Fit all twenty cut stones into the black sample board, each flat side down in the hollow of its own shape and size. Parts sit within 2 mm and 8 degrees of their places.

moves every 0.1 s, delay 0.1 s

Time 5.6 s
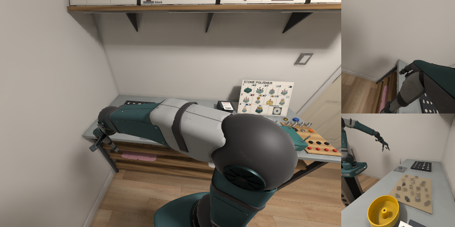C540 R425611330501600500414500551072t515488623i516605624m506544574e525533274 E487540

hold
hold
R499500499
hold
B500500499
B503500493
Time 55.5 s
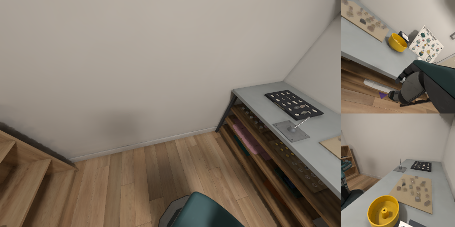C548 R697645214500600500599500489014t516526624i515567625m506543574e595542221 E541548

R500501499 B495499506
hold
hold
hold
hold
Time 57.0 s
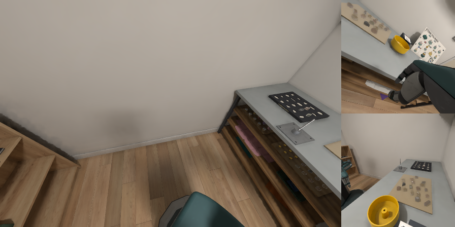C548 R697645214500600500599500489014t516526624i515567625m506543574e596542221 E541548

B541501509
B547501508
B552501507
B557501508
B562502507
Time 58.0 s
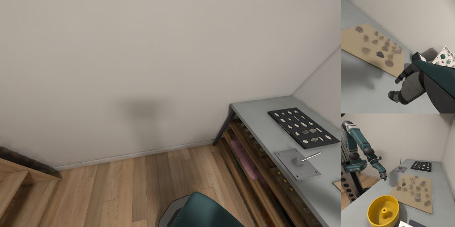C548 R697645214500600500599500489014t516526624i515567625m506543574e593542218 E541548

B571501504
B569501504
B567501503
B563501502
B559501502
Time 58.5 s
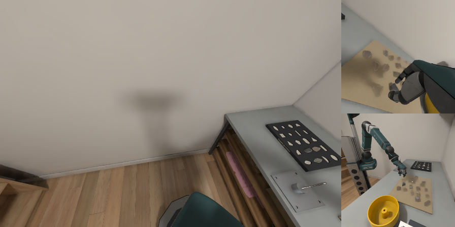C548 R697645214500600500599500489014t516526624i515567625m506543574e595542221 E541548

B554501501
B548501501
B542501501
B536501500
B529500500
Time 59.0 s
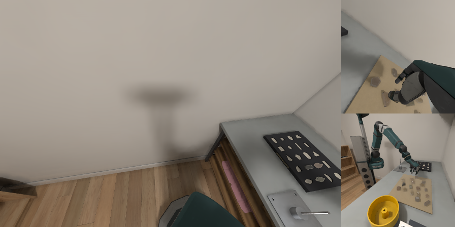C548 R697645213500600500599500489014t516526624i515567625m506543574e595542220 E541548

B521500499
B513500500
B506500501
hold
hold
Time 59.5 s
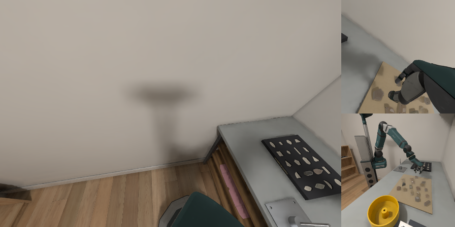C548 R697645214500600500599500489014t516526624i515567625m506543574e595542221 E541548

B500500500
E489499
E466497
E436494
E406491
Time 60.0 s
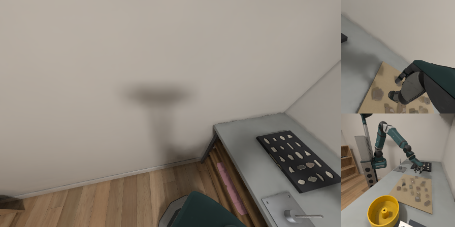C547 R698645237500600500600500501014t516526624i515567625m506543574e596543232 E534547

E379488
E358486
E344485
E339484
E342485
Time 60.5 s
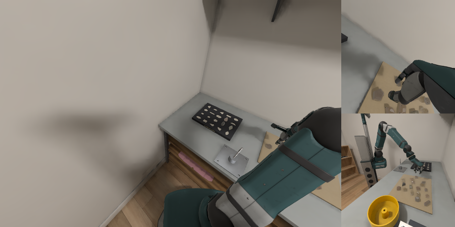C543 R640647370500600500572500569014t516526624i515567625m506543574e570544298 E491543

E352486
E371487
E396490
E428493
E459496
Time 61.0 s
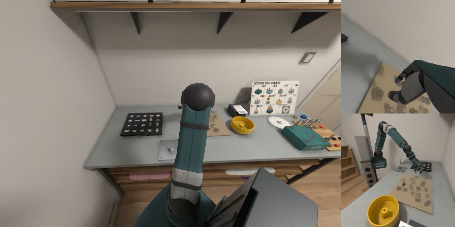C539 R523648428500600500514500599014t516526624i515567625m506543574e512545326 E453539

hold
hold
hold
hold
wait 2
R496508496500499500500t500501500i500499500
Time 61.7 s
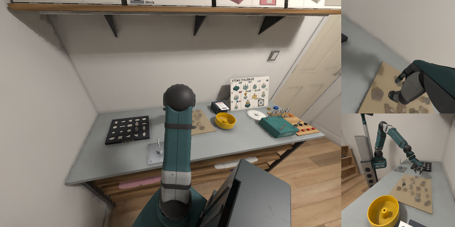C539 R510648429500600500507500600014t516526624i515567625m506543574e506545327 E449539

R492515491t500505499i500495499m500500499
R491518490500498500500t500502500i500498500m500501500
R492517492t500506499i501494499m500500498
R495512495t499499500i499502500m500500501
Ri499502500
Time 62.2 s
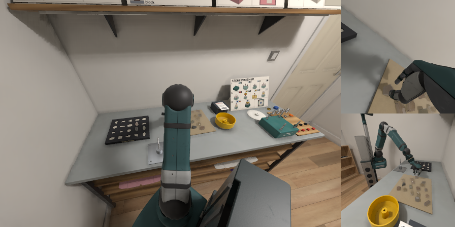C539 R506656425500600500505500600008t516530624i516563625m506543573e505546328 E449539

hold
hold
R500500495t500504500i500496500
R501500488
R501503483
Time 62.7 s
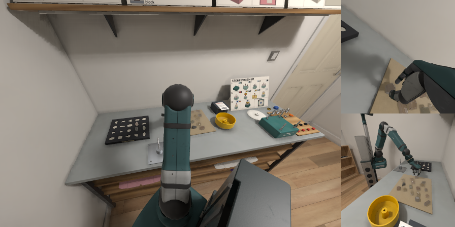C539 R506656422500600500505500600008t515530624i515563625m506543574e505545327 E449539

R501508481t500503500i500496500
R501513487t500503500i500496500
R500516496
R497511504t500503500i501496500
R494503508500499500500t500503500i501496500
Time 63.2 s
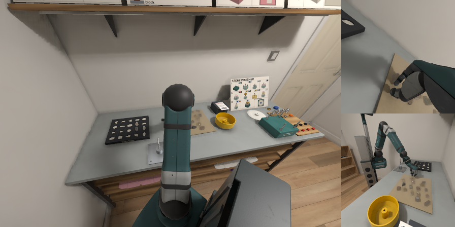C539 R506662417500600500505500600001t515534624i516558625m506543574e505546327 E449539

R492500509500498500500i501496500
R492500509500498500500t500503500i500496500
R492500507500498500500t500503500i500496500
R494498504t500503501i500496500
R497490502t500499500i500498500
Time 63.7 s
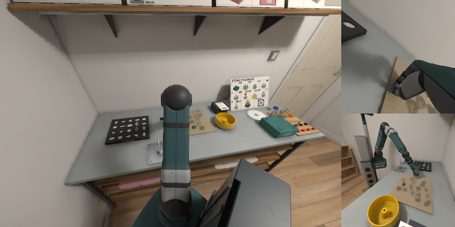C539 R502662421500600500502500600000t515538624i516553626m506543574e504547330 E449539

R500482503500499499500t500502499i501497499m500500498
R506485508500494495500t500503499i501496499m500500497
R511493514501489491500
R513498516501488490500t500505499m500500498
R511499513501490491500t500505499i500498499
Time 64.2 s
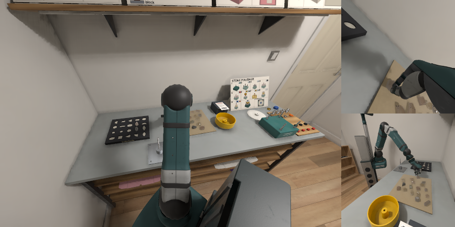C539 R506656427511599501489500599000t515538624i517550625m506543572e505547330 E449539

R507500507501494495500m500500499
Ri500497499
R500500500500500500500
R500500500
hold
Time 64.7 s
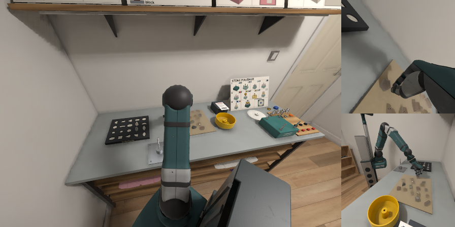C539 R508656429516599502484500599000t515540624i517551626m506543571e505548331 E449539

hold
R500499500t500498500i500502500
Rt500489501i498516502m500500502
Rt500483500i499519500m500500503
Rt500484500i499519500m500500502
Ri500510499m500500502
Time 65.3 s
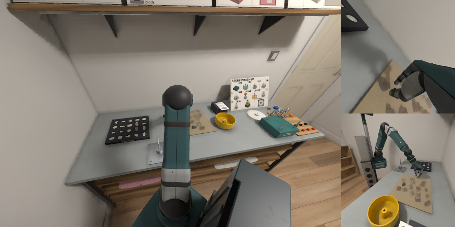C539 R508656429516599502484500599014t515526625i516567626m506543573e505548331 E449539

hold
hold
hold
hold
R499500499500499499500
R493502499501495497500
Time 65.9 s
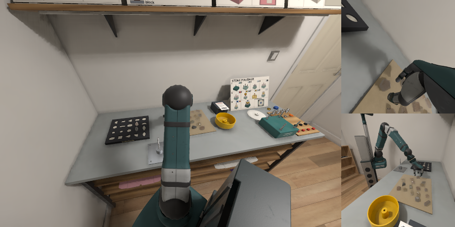C539 R508656429516599503483500599021t515521624i516572626m506543574e505548331 E449539

R488506499501491495500
R490512500501492496500
R495516500501496498500
R498512500
hold
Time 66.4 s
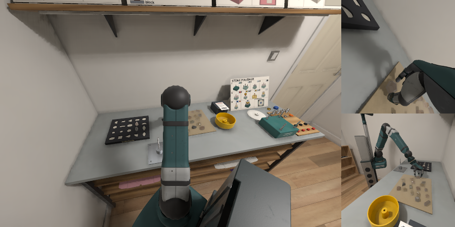C539 R505661429521598506474500596021t515521624i516572626m506543574e504550333 E449539

R500500500500500500500
hold
R500500500t500506500i499494500
hold
Ri500493500
Rt500501500i500497499
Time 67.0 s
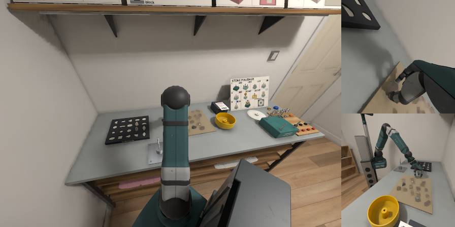C539 R504662429521598506474500596015t515525625i515568626m506543574e504550334 E449539

Rt500502500i501495499m500500499
R500501500t500502499m500500498
Ri500497499
Rm500500498
hold
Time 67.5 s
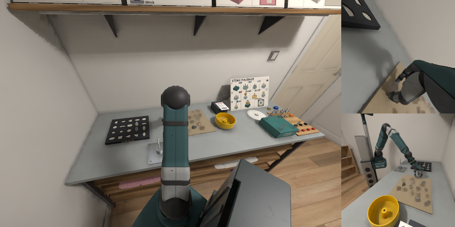C539 R504662429521598506474500596015t515524624i515566625m506543572e504550334 E449539

hold
hold
R499490500t501505499i501496499m500500499
R496480499500499500500t501509499i501493499m500500497
R483475494500497500500i501492498
R468477490499494501500m500500497
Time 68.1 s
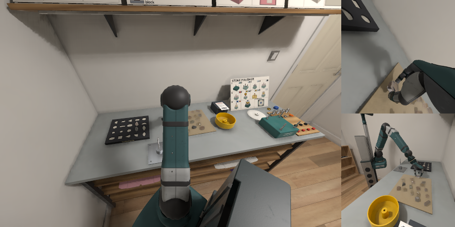C539 R503657428521598506472500596014t515526624i515566625m506543570e503547330 E449539

R454484486499492501500m500500497
R445492484499491501500t501508498m500500497
R441497483499490501500m500500497
R440499482499489501500
R439499482500489502500m500501498
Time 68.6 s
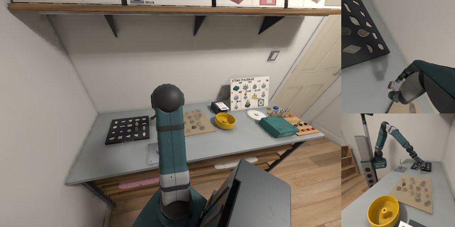C539 R477651421518598508457501590014t516526624i515566625m506543565e494544323 E449539

R439500482500489502500
R439500482499489502500
R438500482499489502500t500508498m500501498
R438501482499490502500
R439501482499490501500
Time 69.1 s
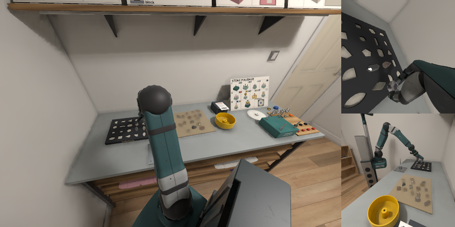C539 R445650412514598511440500580014t515526624i515566625m506545563e485544321 E449539

R443503483499490501500
R450506484499492501500
R464510489500495501500
R479513493500497501500
R490511496
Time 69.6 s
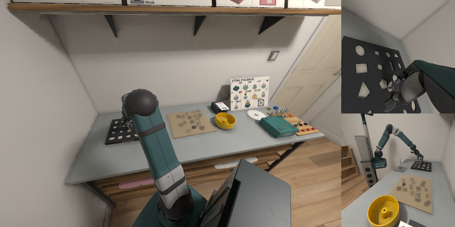C539 R421654405512599511429500570014t515526624i515566625m506545562e476548323 E449539

R496507498
hold
hold
hold
R500503500500501501500
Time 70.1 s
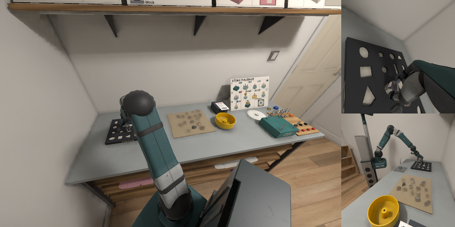C539 R419656404511599511429500570014t515526624i515566625m506545562e475549324 E449539

R500505500499502501500
R500505500
R500504500
R500503500
R500503500
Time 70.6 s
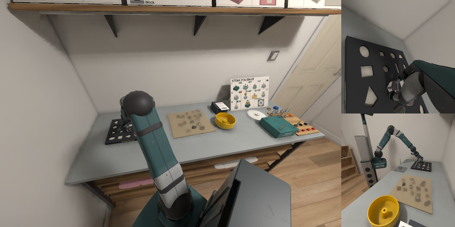C539 R419659404510599510430500571014t515526624i515566625m506545562e474550325 E449539

hold
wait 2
R500500500t500504499i500496499
Rt500499500i500499500
R500501500t500498500i500502500
Rt500497500i500504500
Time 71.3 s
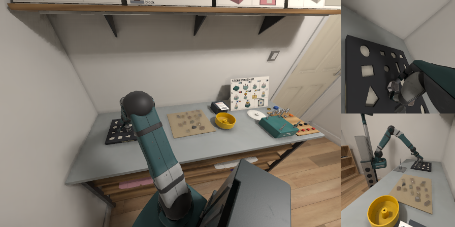C539 R419659404510599510430500571015t515525624i515566625m506545562e474550325 E449539

hold
Rt500498500
hold
Rt500498500
R500500500
hold
R501494500i501502500
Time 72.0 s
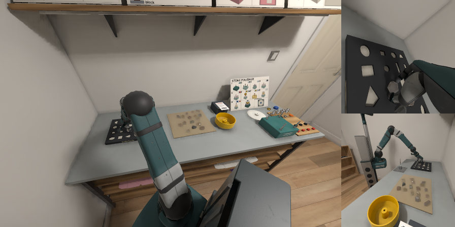C539 R419659404510599510430500571021t515521624i515570625m506545562e474550325 E449539

R503485500500501500500t501501500
R514480503498506502500t500501500i500501500m500499504
R531481506496513504500m500498507
R546486509495520507500m500499508
R556493510495524508500m500499507
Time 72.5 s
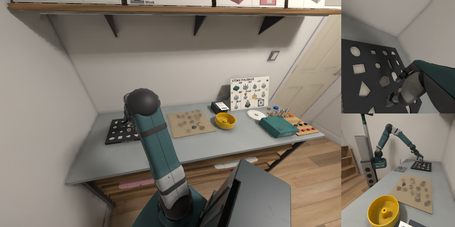C539 R428652406507600505440500580020t515522624i515571625m506544567e479546322 E449539

R560497511495526509500m500500505
R561500511496526509500m500500502
R562501510497526509500m500500502
R563500510498527510500
R564500510499527510500
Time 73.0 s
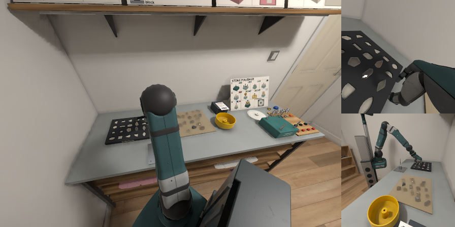C539 R462650411487599499490500600020t515522624i515571625m506543573e493541318 E449539

R564501509500526510500m500501501
R565501509501527510500
R566501509502527510500
R567501509503526510500
R567502508504525509500
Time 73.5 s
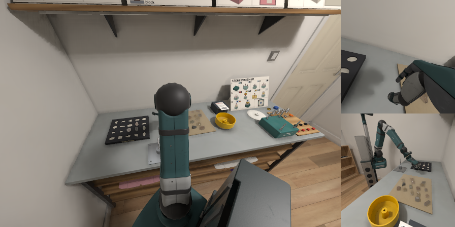C539 R494650415470594513539500592020t515522624i515571625m506544574e503540318 E449539

R564504507505524509500
R560507506506522508500
R549511505505517506500
R533514503503510503500
R518513501502505501500
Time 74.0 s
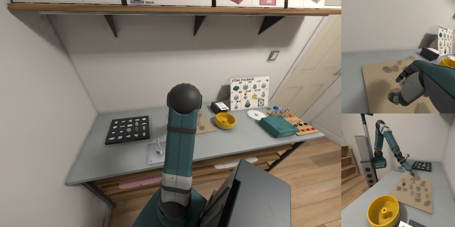C539 R518654419465588531567501574020t515522624i515571625m506544574e509542321 E449539

R509507500
hold
hold
hold
hold
R500505500t500504500i500496500
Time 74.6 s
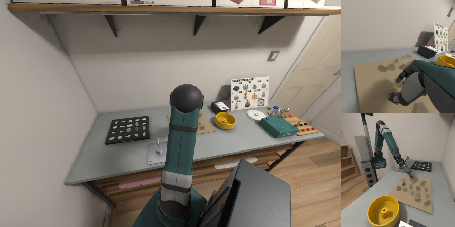C539 R522656419466588533569500572020t515522624i515571625m506544574e511544324 E449539

R500511500
R500513501t500504500i500496500
R500511500i500497500
R500506500i500499500
Rt500502500i500497500m500500499
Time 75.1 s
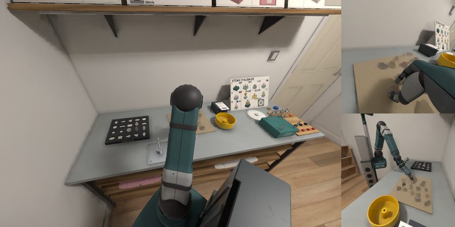C539 R522661419466588533569500572014t515526624i515567625m506544574e512546327 E449539

Rt500499500i500501500m499500500
Rt500503499i500496499m500500499
Rt500504500i500496500m500500501
R500501500t500504500
Ri500497501
Rt500503500i500496500
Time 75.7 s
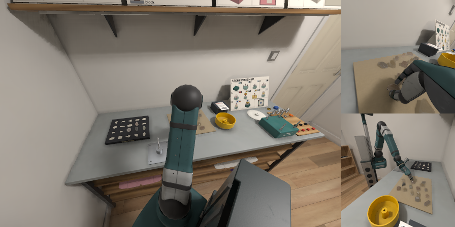C539 R522662419466588533569500572008t515530624i515563625m506544574e512546328 E449539

Rt500498500i500497500
R500499501497496497500t500501500i500498499m500500499
R499499502494491493500m500500498
R499499502493489491500t500504499i500498499m500500497
R499499502493488491500
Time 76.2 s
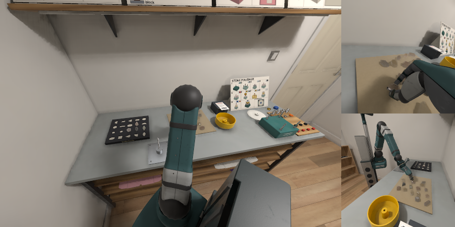C539 R522662419470593523561500579008t515530624i515561625m506544573e512546327 E449539

R498499502494488491500m500500498
R498499502495487491500
R498499501495487491500t500502500
R498500501495487491500
R498500501496487491500
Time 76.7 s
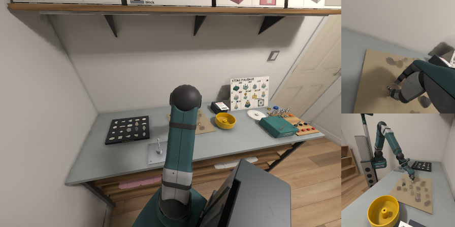C539 R521662419482598509543500590007t515530624i515561625m506544571e511547328 E449539

R499499501497487491500
R498499501497487491500
R498500501498488492500
R499500500499493495500
hold
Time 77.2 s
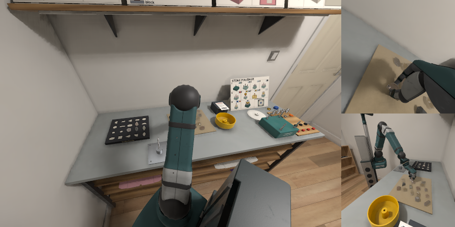C539 R521662420497600501520500598007t515530624i515561625m506544571e511547329 E449539

hold
R499500500500500500500
hold
R500500500
R500495500t500507499i501494499m500500499
R499485500t500509498i501492498m500500497
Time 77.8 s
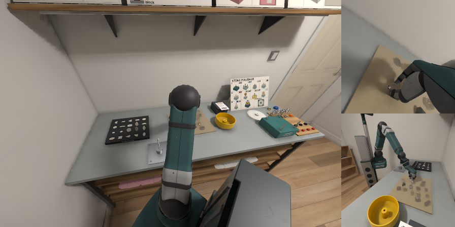C539 R521661420497600500520500598007t515530624i515561625m506544571e510547328 E449539

R489478501500498500500
R473477501500495501500t501509498i501492498m500500497
R457481502500493501500m500500497
R446489503500491502500m500500497
R440496503500490502500
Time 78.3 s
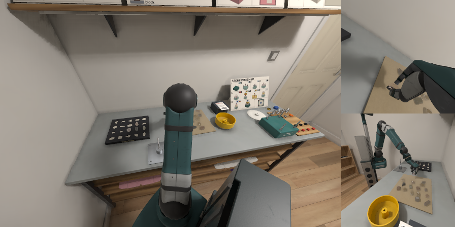C539 R508651420496600501512500599006t515532624i515561626m507544567e507543323 E449539

R438499503500490502500m500500497
R437499503500490502500
R436500503500490502500
R436501502500491502500
R436501502500491503500
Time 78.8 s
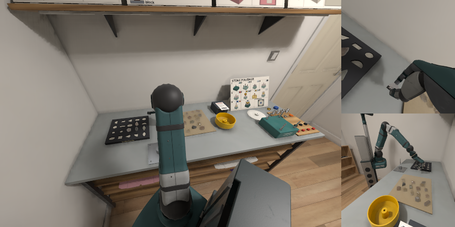C539 R475651422493600499493500600006t515532625i515561626m507544564e497544325 E449539

R438502502500492502500
R442504502500492502500
R454507501500494502500
R470512500
R484512500500498501500
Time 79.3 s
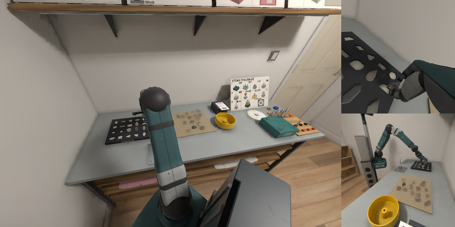C539 R447654424490599497479501598006t515532625i515561626m507544564e486550331 E449539

R493508500
R498505499
hold
R500500500
hold
